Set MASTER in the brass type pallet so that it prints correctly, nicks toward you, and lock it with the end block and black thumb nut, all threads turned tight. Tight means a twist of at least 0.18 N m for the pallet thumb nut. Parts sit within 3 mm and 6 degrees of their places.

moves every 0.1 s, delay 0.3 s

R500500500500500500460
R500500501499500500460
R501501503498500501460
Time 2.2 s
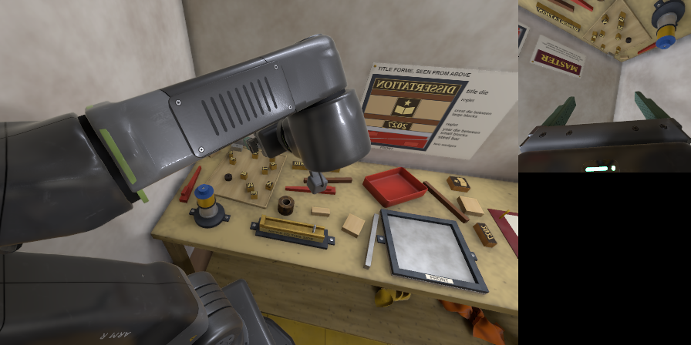C544 R512566349478551583411526461110e448515250

R505504507496500502460
R509509511491499503460
R512517517487499504462
R515525523483499505500
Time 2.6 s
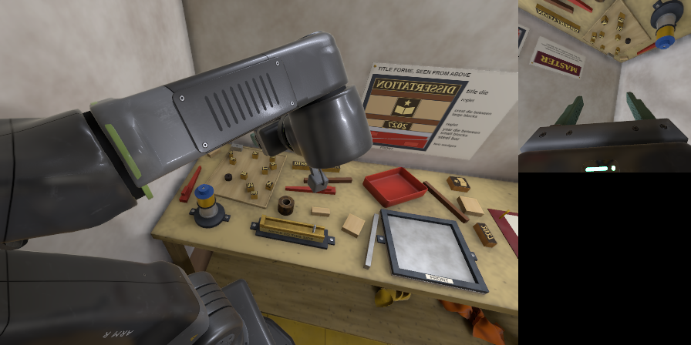C544 R513567351478553582411523461070e450514252

R515532527481500504500
R514537530480500502500
R511539531481500501500
R509539533481500500500
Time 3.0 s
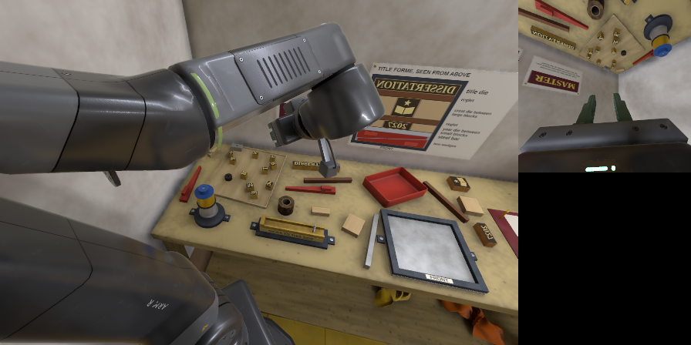C544 R519578360472570566411507456032e467509263

R507539534482500498500
R504539535483500496500
R500538535483500494500
R498537536484500493500
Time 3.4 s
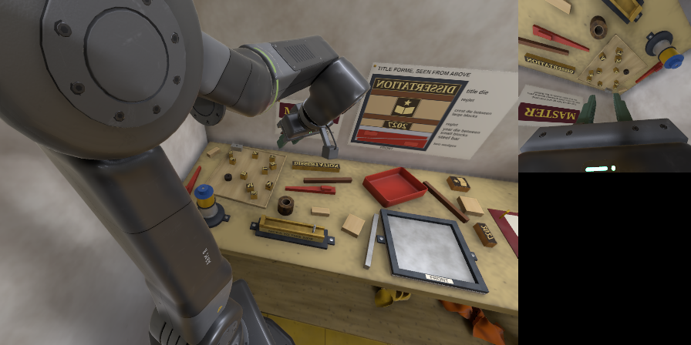C544 R524595374472586543411493455032e484508284

R495537537485500492500
R492537537487499491500
R489536536489499490500
R487536534490499489500
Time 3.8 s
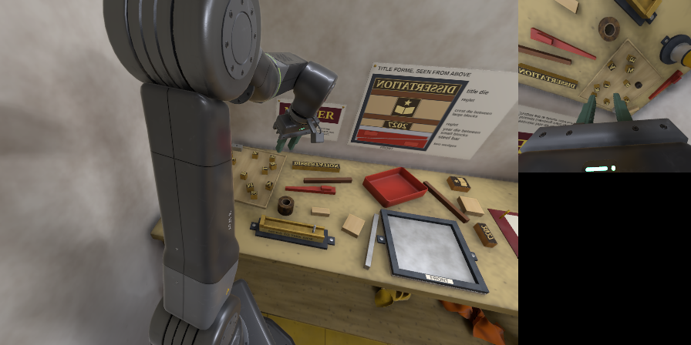C544 R523612391481596519410491457032e491514309

R487533528492499490500
R489528520495499493500
R493521511498499496500
R497513504
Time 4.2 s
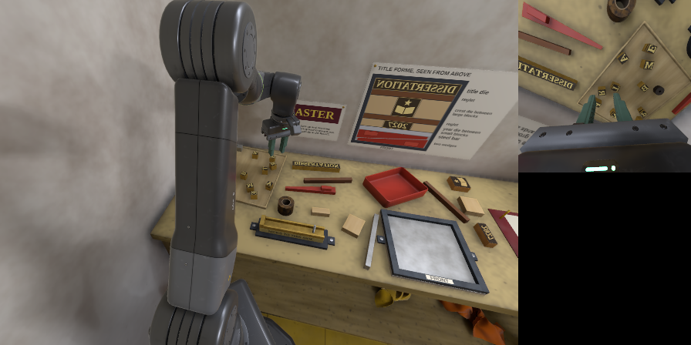C544 R518629405496600502410497457032e489524330

R499506500500500499500
R499502499
hold
hold
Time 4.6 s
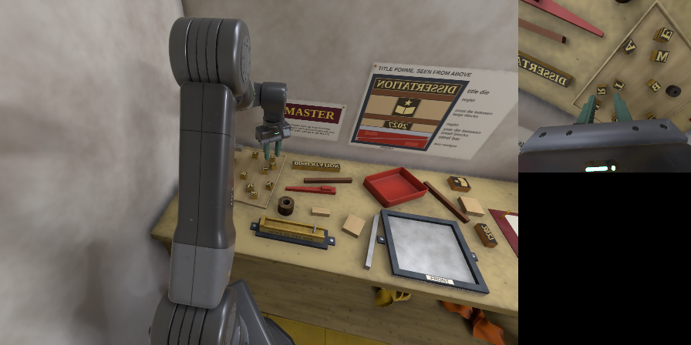C544 R516635409500600500410500456032e488527336

R500499499
hold
hold
R500498498
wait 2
R499501499
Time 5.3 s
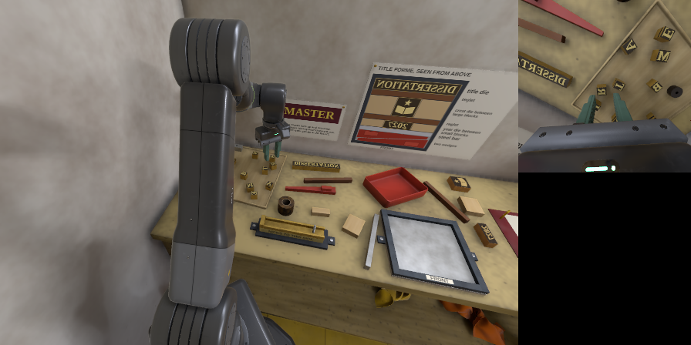C544 R516636409500600500410500456032e488527336

R501509503500501500500
R502517507500502500500
R502517505
R500513500
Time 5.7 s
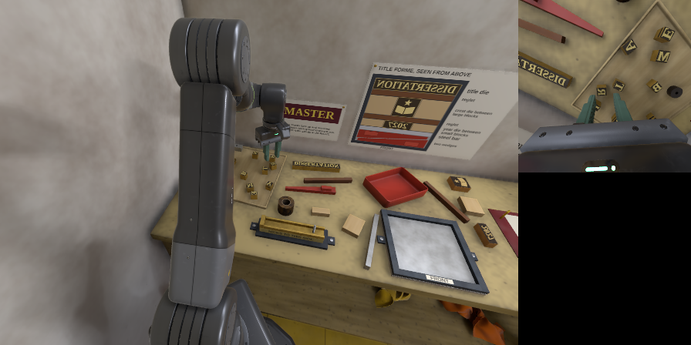C544 R517637410500600500410500456032e488528337

R500508498
R500505499
hold
R499500499
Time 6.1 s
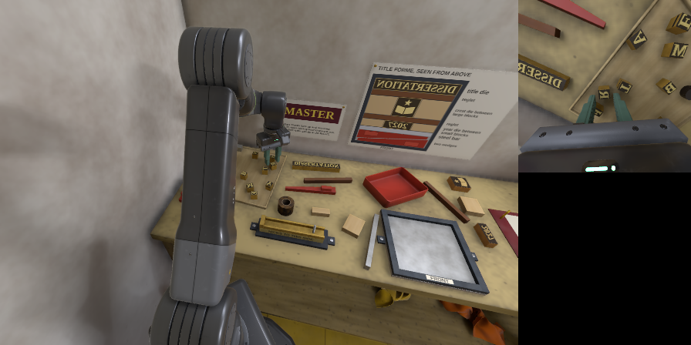C544 R517643411500600500409500458032e489531341

R499499499500500500468
hold
hold
hold
hold
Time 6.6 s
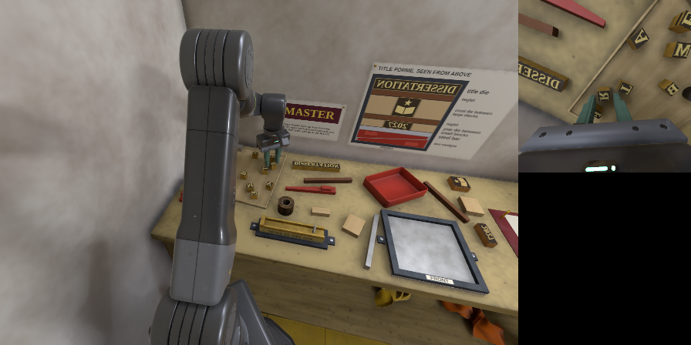C544 R517645411500600500409500458032e489532341

hold
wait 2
R500494498
R500487498
R500479498501495500500
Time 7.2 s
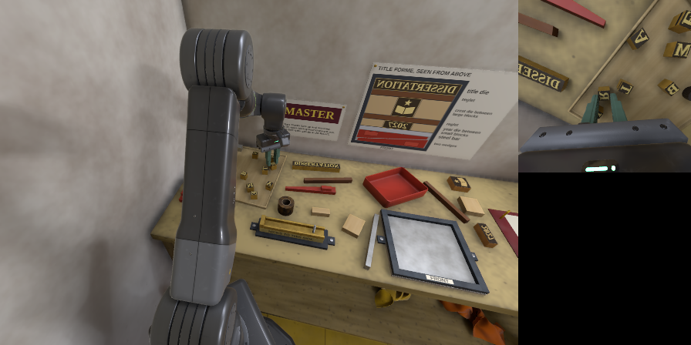C544 R517645411500600500409500458021e489532341

R499474496500487500500
R499472490500471500500
R499474483500456500500
R499481474500448500500
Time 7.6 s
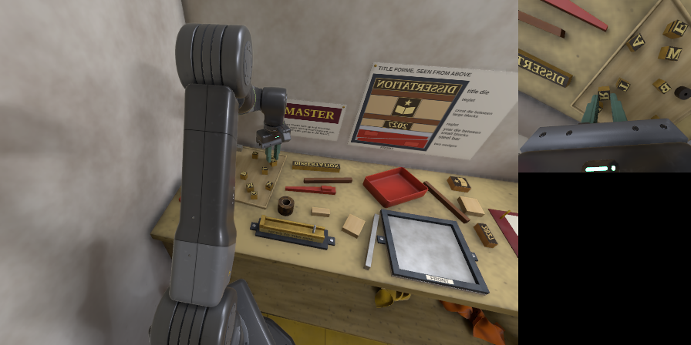C544 R517637410500600500414500449021e488529337

R499489468500444500500
R499495463500443500500
R498498459499443500500
R498498458499442500500
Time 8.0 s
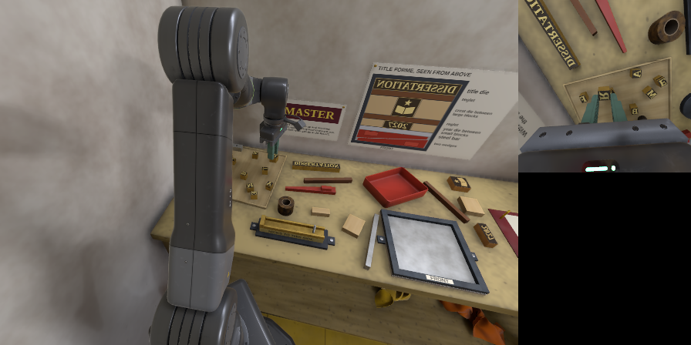C544 R517629400500600500473501404021e487522327

R498498458500442500500
R498499457500442500500
R498499457500442500500
R498499458500442500500
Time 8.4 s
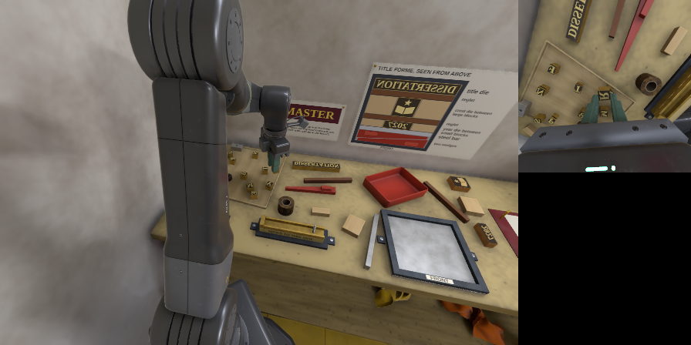C544 R516628382500600500557500418021e486515314

R498499458500442499500
R498499459500443499500
R498499459499443500500
R498501462499442500500
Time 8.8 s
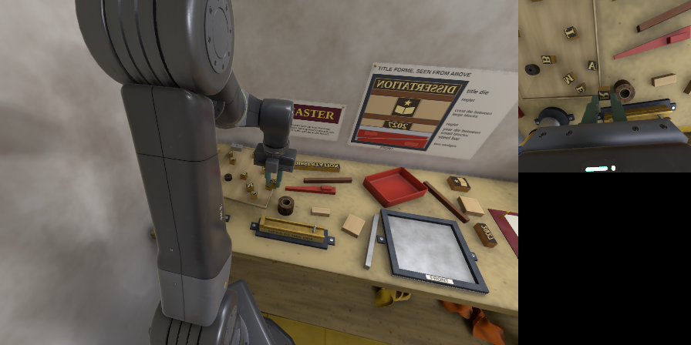C544 R515628364500600501600500493021e484511300

R498503467500442500500
R499505475500446500500
R499506482500452499500
R499505490500467499500
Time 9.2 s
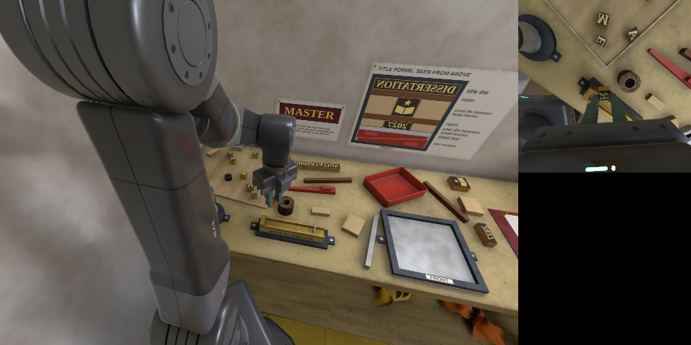C544 R515629348499600500569500572021e481508288

R499503495500482500500
hold
R500500500500498500500
hold
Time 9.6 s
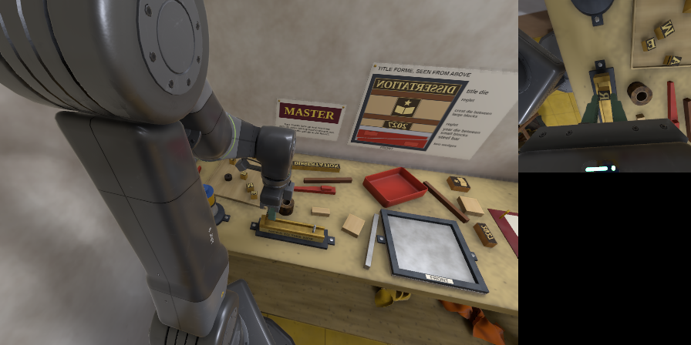C544 R515632342500600500524500597021e481508285

hold
hold
hold
R499500500
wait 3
R498504500
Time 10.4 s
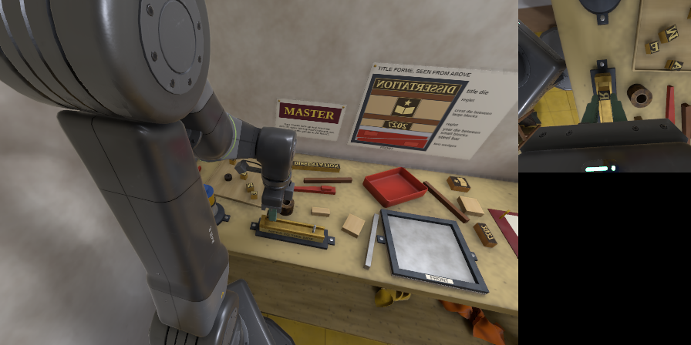C544 R515632342500600500522500598021e481508286

R497508500
R498510499
R499510499
R499508500
R498507500
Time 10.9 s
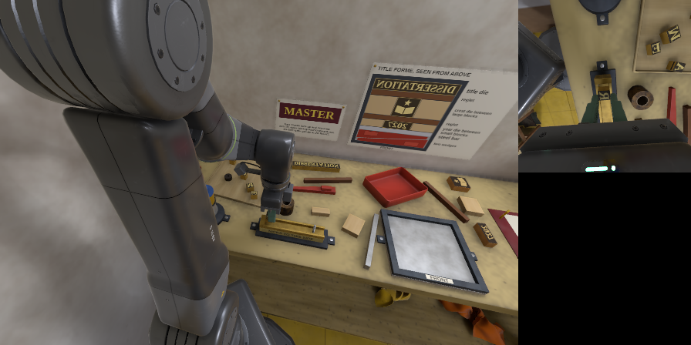C544 R514634342500600500522500598021e481508287

R497505500
R496502501
hold
hold
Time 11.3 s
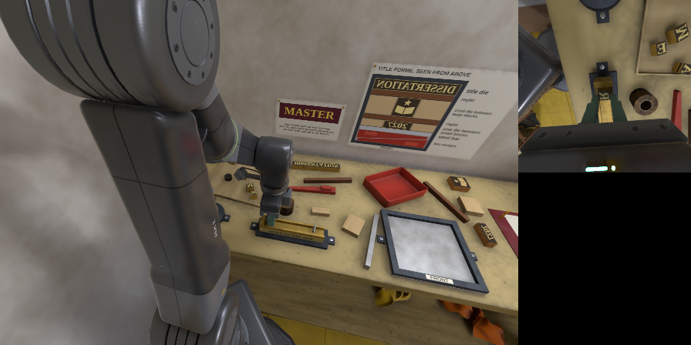C544 R514638342500600500522500598021e482509291

hold
R499500500500500500511
hold
hold
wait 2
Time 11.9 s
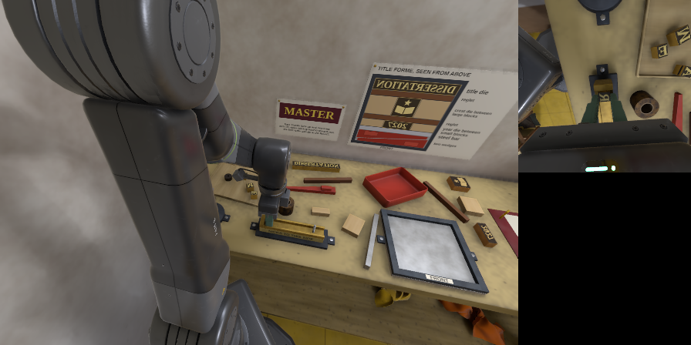C544 R513639343500600500522500598021e482509292

R500500499
R500498499
R500493500
R499488502500503500500
R497485504500507500500
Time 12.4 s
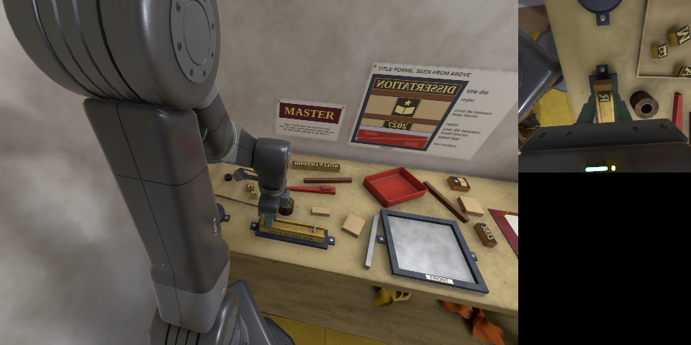C544 R513639343500600500522500598032e482509291

R494488513500518500500
R489494526500534500500
R485501539500546500500
R481508548500553500500
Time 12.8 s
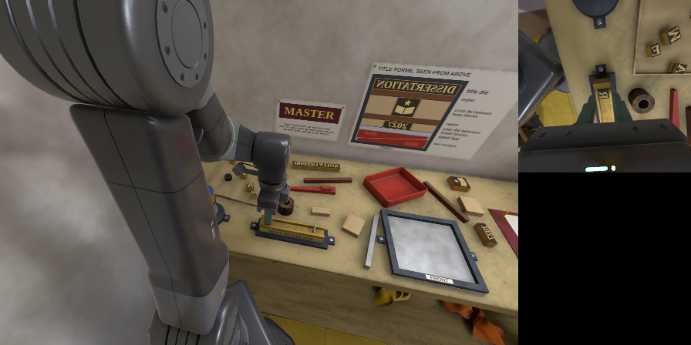C544 R512634344500600500527500596032e481508288

R481512549500554500500
R483514542501550500500
R488513529501539500500
R493510515501524501500
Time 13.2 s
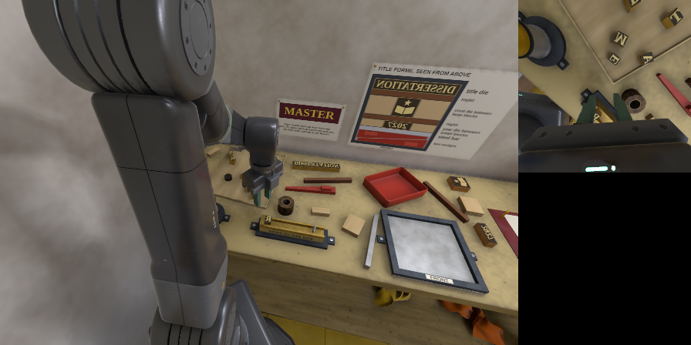C544 R506634360500600500580500560032e481510299

R497505506501512501500
R499502502
hold
hold
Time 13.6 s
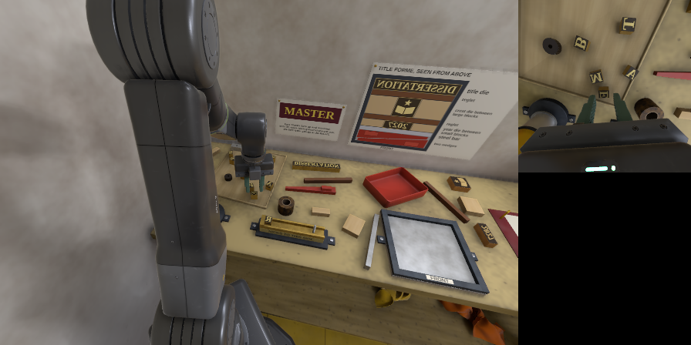C544 R501640373500600500600500504032e480515313

hold
hold
R499505499500499500500
R499511499
R500511500
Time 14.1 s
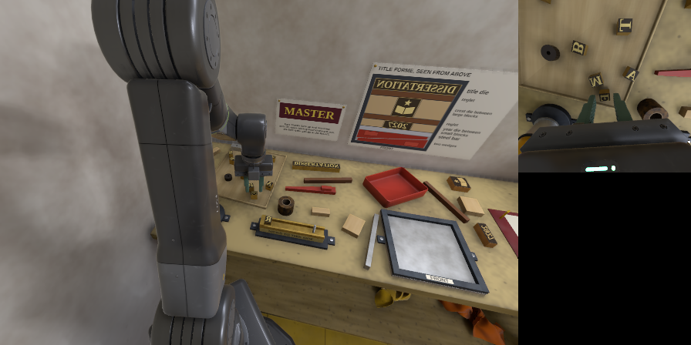C544 R501641374499600500600501502032e480515313

R500506500
hold
hold
R500500499500499499468
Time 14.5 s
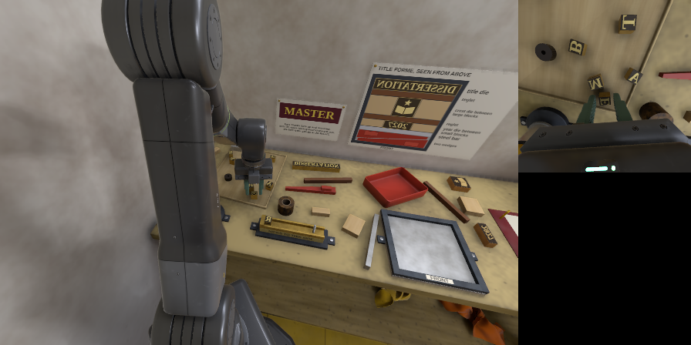C544 R501645374499600500600501503032e481516316

hold
R499500499500500500500
hold
hold
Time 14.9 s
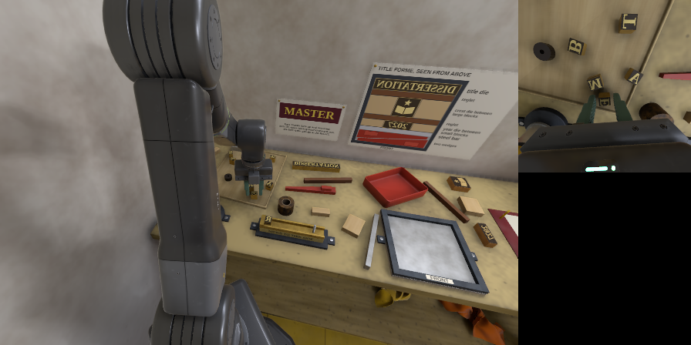C544 R501645374500600500600500504032e481516317

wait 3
R500494499
R500487499500501500500
R501480497500506500500
R502474494500513500500
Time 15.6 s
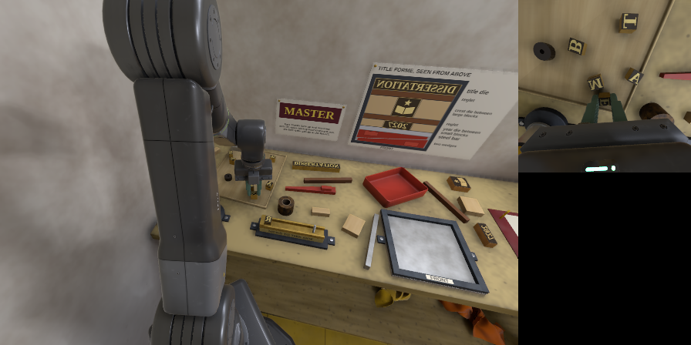C544 R501644374500600500600500504021e480516316

R506473486500528500500
R512475477500543500500
R518482466500552500500
R521489459500556500500
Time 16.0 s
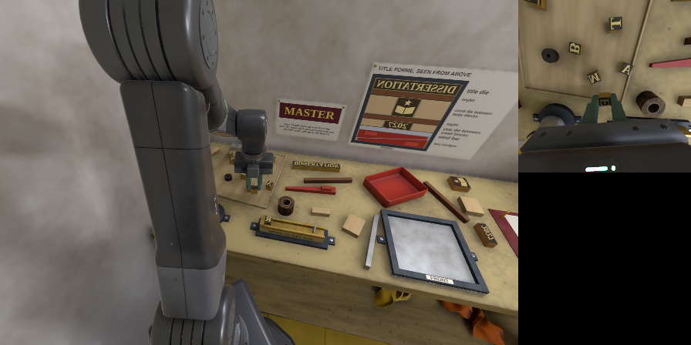C544 R502634371500600500598500480021e480512306

R523497456500557500500
R522502457500556500500
R518505464499554500500
R514506473499548500500
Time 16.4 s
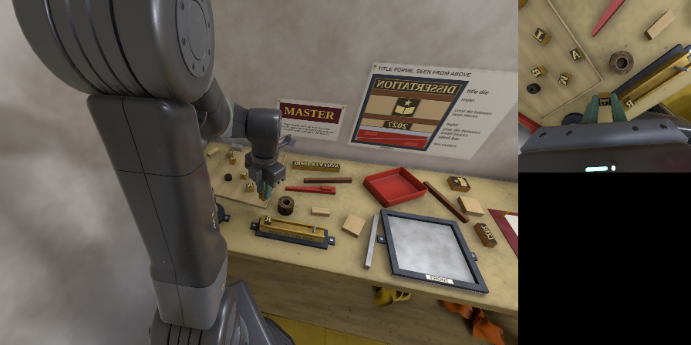C544 R511629354500600501551501414021e481509292

R508505484499533499500
R503504493500518499500
R500502498500507500500
R500500499500502500500
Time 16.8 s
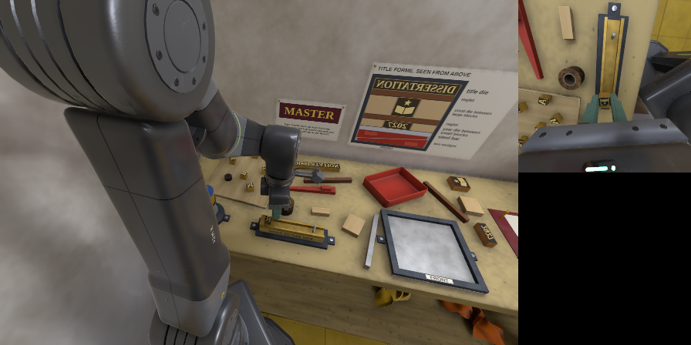C544 R517631343500600500488500401021e482508287

hold
hold
hold
R499504500
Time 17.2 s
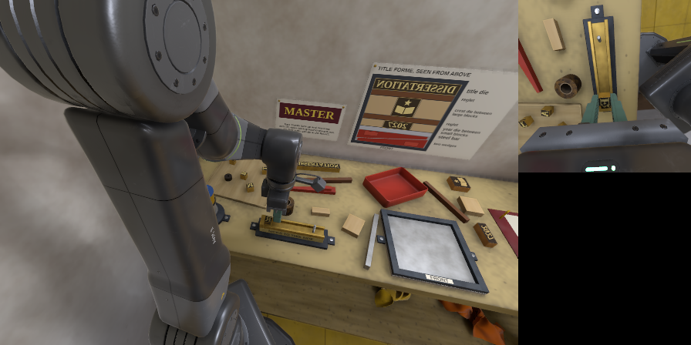C544 R518632341500600500477500403021e482508286

R499509500
R499511500
R499509500
R499508500
R498508499
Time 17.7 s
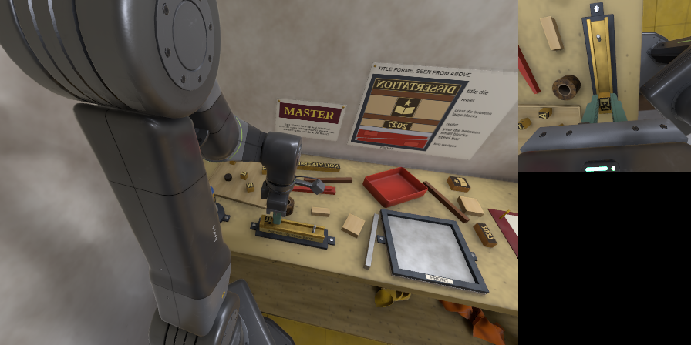C544 R518636341500600500478500403021e483509289

R497505500
R496502501
hold
hold
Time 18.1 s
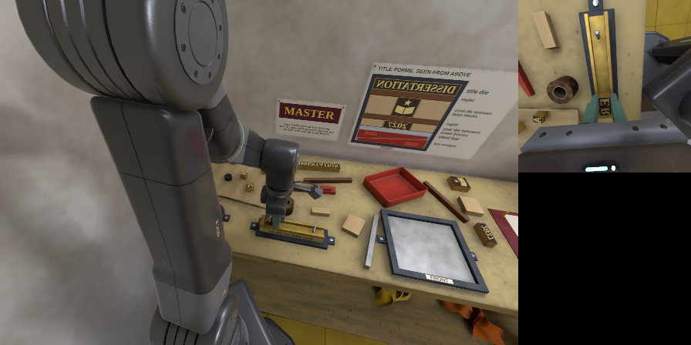C544 R517639341500600500478500403021e484509292

R498501500500500500511
hold
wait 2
R499499500
R500494499
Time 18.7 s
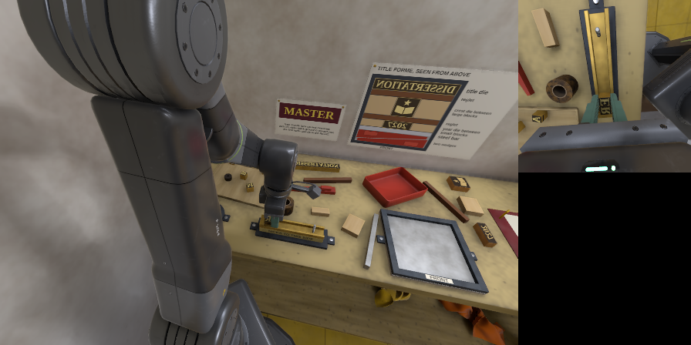C544 R516639342501600500478500402021e483509293

R500490500
R499486503500498500500
R499484509500494500500
R498488521500484500500
